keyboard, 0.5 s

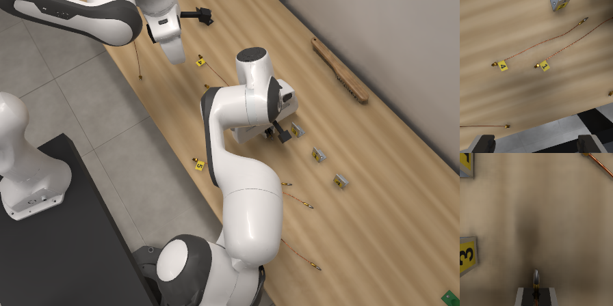R 35 927 468, 14 96 -22, -84 0 -54, 4. L -201 743 644, 9 100 -1, 25 -3 -97, 80. Camera 954, -7 91 40, 100 8 0

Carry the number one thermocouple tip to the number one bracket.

R> d4 r98 s4 q4 x4
